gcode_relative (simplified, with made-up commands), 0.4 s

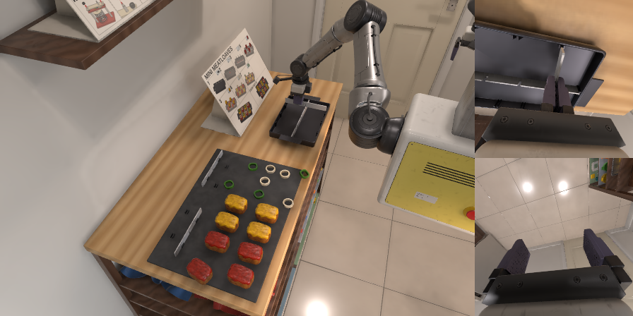R 598 5 300, 0 0 -100, 0 100 0, 94. L 419 567 62, 0 0 -100, 100 8 0, 2. Base. Camera -783 178 992, 60 36 -72, 47 -88 -5

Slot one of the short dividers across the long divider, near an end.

T2 G91 G1 X-0.6 Y0.1 Z-7.8 A0.0 B0.0 C0.0 S0.0
